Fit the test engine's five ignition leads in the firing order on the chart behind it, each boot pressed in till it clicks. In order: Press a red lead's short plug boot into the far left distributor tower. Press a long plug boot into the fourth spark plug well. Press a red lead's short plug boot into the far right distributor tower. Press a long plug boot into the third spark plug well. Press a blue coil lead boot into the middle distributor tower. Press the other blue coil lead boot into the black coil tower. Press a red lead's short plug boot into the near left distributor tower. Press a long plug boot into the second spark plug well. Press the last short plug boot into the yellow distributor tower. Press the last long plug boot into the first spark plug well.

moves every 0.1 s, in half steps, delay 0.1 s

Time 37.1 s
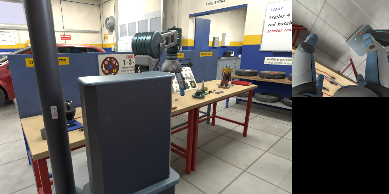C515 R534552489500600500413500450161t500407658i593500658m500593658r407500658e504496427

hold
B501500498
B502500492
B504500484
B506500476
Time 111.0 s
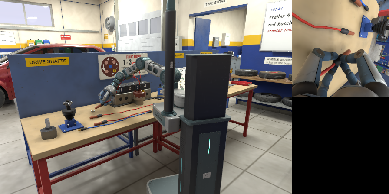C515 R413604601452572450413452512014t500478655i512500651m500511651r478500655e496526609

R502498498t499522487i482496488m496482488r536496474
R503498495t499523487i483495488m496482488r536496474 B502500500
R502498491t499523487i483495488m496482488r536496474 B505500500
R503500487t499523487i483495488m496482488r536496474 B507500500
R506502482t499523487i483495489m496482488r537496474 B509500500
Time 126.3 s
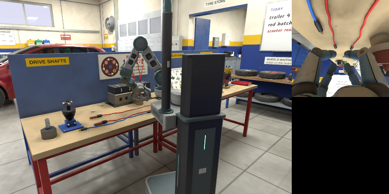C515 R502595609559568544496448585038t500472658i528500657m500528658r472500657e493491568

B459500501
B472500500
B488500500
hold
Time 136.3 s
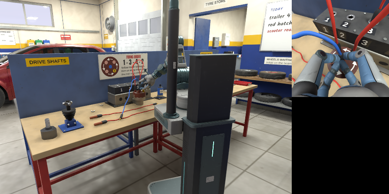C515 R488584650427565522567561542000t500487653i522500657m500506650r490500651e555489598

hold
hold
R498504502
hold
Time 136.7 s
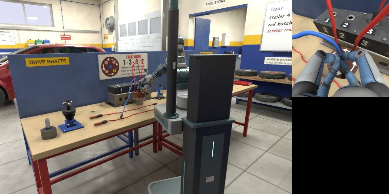C515 R488584650427565522567561542000t500487653i522500657m500506650r490500651e556489597

hold
R500500500t500523485i458500469m500473477r529500476
R500498500500500500500t500509495i482500491m500489492r512500492
R500496500500500498500t500499500i501500500m500501500r499500500
R500496500499500496500t500497500i503500500m500503500r497500500
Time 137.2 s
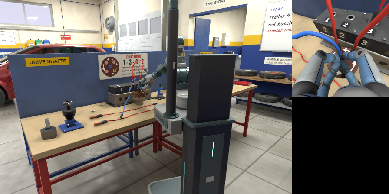C515 R488584650427565521567561542002t500486654i523500657m500507651r489500652e556489597

R498494500499500496500t500497500
R498492500499500496500
R498494502499500496500
hold
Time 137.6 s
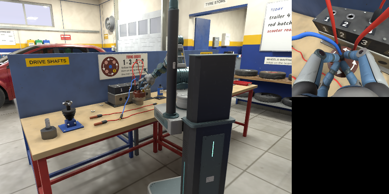C515 R488583650430568521569559541008t500484653i526500657m500510651r486500652e555488595

Rt500499500
hold
R498498500
R500496500i499500499
R502494500t500499501
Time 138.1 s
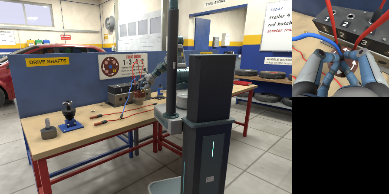C515 R488583650430568521570559541008t500483653i526500657m500510651r486500652e555488595

R508490498
R513486495
R517482494t500498501i499500501m500506502r497500502
R521480493500498500500t500492502i503500501m500513505r490500504
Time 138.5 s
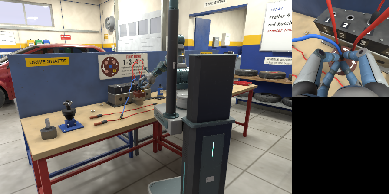C515 R490580650430568521569559541009t500482654i525500656m500510651r486500652e556487593

R523478493504488501500t500491502m500515505r488500504
R522478489509476502500t500493502m500512504r490500503
R518474480512464506500t500496501m500507502r493500502
R513472468516454507500t500498501i501500500m500504501
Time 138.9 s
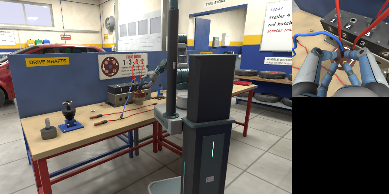C515 R495576647427567515563557552033t500474656i527500657m500525656r475500656e560486591

R507474459518446508500m500503501
R501476451520444508500r499500501
R495480444520444508500r499500501
R492484436522444505500
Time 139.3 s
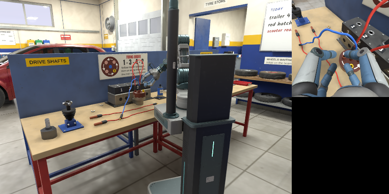C515 R496570637422562495535551579037t500472657i528500657m500528657r472500657e566487594

R487488433522446505500
R482492430522446505500
R478496429522446505500
R476498430522446505500
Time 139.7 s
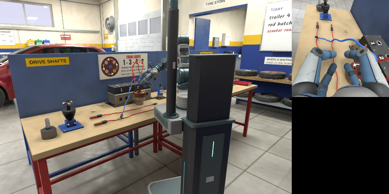C515 R493568622425562475498536593038t500472657i528500657m500528657r471500658e565488595

R472502429524446505500
R469506427524446505500
R467510427526446504500
R466512430526446504500
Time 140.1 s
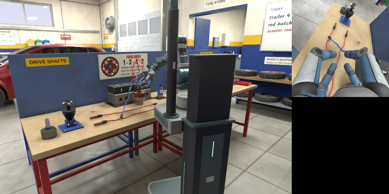C515 R487569607437565458460519590038t500472657i528500657m500528657r471500658e559487594

R462516431526446504500
R460520431526448504500
R460524431526448504500
R458526432528448504500
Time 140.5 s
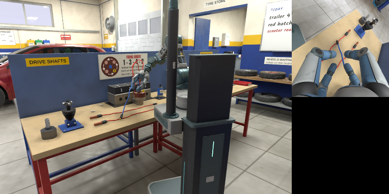C515 R480573592453572449428501569038t500472657i528500657m500528657r471500658e550487590

R455530436528448504500
R455534438528448504500
R454540441528450504500
R454544443528450506500
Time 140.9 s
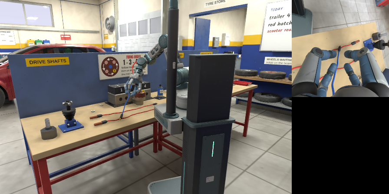C515 R471580578470581450407488535038t500472657i528500657m500528657r471500658e539487585

R453548447528450506500
R455550453530450506500
R457556456530448506500
R461562462530450506500
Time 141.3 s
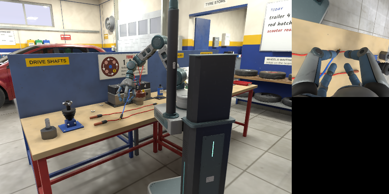C515 R461591567484590459402480495038t500472657i528500657m500528657r471500658e526489579

R467564471528454506500
R475558479524460505500
R485548489517470504500
R493536495513480503500
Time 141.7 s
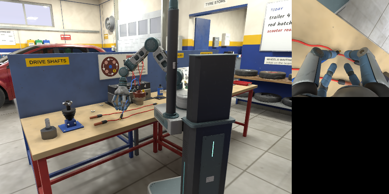C515 R455604562493596472410481460038t500472657i528500657m500528657r471500658e513493573

R500520498
hold
R500500500
R500498500500500500500
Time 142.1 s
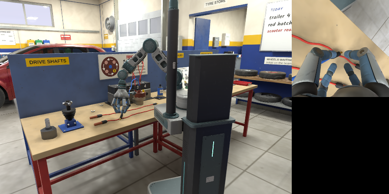C515 R454608562493597476413482454038t500472657i528500657m500528657r471500658e510494571

R500502500
R500514502
R500528502
R500530502
R500524500t500504500i496500500m500496500r505500500
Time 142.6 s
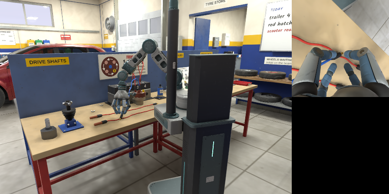C515 R454611562493597475413482454038t500472657i528500657m500528657r471500658e508496572

R502516500
R500510500t500504500i496500500m500496500r506500500
Rt500504500i496500500m500496500r505500500
Rt500504500i496500500m500496500
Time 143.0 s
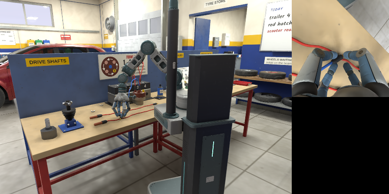C515 R454614562493597475413482454030t500476657i525500657m500525657r476500658e506498572

Rt500501500i499500500m500499500r502500499
Rt500513493i480500490m500480490r522500488
Rt500525484i464500475m500464475r539500472
Rt500528481i462500470m500462470r543500467
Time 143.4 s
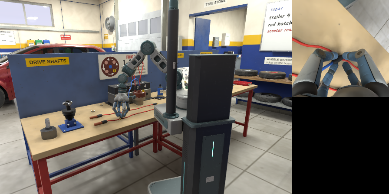C515 R454615562493597476413482454022t500479657i519500656m500519656r479500657e506498572

Rt500526483i474500478m500474478r541500469
Rt500527482i472500476m500472476r543500465
R500492500t500529480i469500473m500469473r546500461
R500482500t500530479i468500471m500468471r546500459
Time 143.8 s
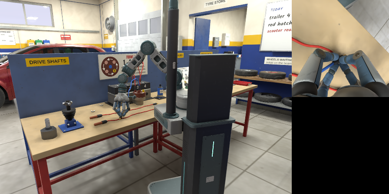C515 R454615562493597476413482454009t500481655i508500650m500508650r481500656e506498572

R502470500
R500462500
R500454500
R500454500
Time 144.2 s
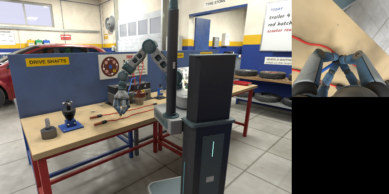C515 R455609562493597476413482454008t500481655i508500650m500508650r481500656e509495571

R500470500
hold
R500500500500498500500
hold
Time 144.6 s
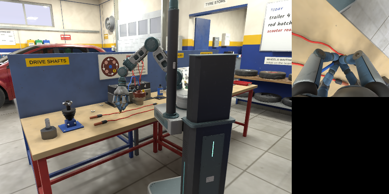C515 R454603562493597476413482454008t500481655i508500650m500508650r481500656e512492571

hold
R510484518507496503500
R523468540513492503500
R542462568515488505500
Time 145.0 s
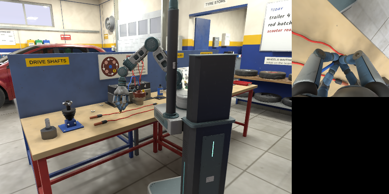C515 R455602563493597477414482452008t500481655i508500650m500508650r481500656e514491570

R553468589518486506500
R562472601518486506500
R566474602517488504500
R566476602519488504500
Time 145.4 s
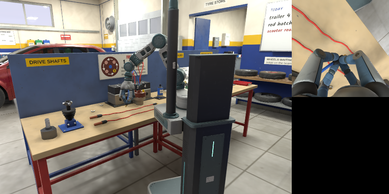C515 R465594581490599488420485442008t500481655i508500650m500508650r481500656e527487573

R566476602519486504500
R568476603519486504500
R568476603517486504500
R568478602517486504500
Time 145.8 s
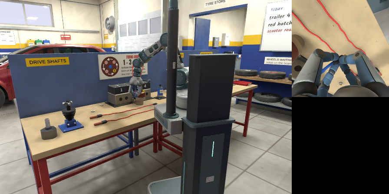C515 R480589603487599501426491433008t500481655i508500650m500508650r481500656e541484575

R568478602519486504500
R568476602519484504500
R568476603520484506500
R568476603520484506500
